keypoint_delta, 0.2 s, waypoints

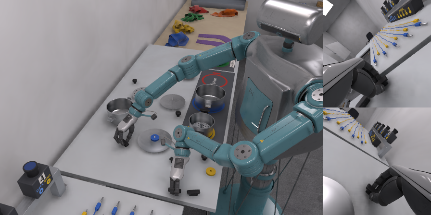R -178 924 965, -13 98 -11, -74 -17 -64, 13, tips 15 31 124, 21 59 125, 4 60 125. L 51 924 693, -3 99 -17, 16 17 97, 14, tips 15 -34 124, 21 -62 125, 4 -63 125. Base. Camera 1796, 0 60 80, 100 0 0

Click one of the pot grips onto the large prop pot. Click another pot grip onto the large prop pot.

R500500500490498491510502508t501512496i499491497m500495498 L500500500498498487502502513t501489496i500507498m500502499 B500500500
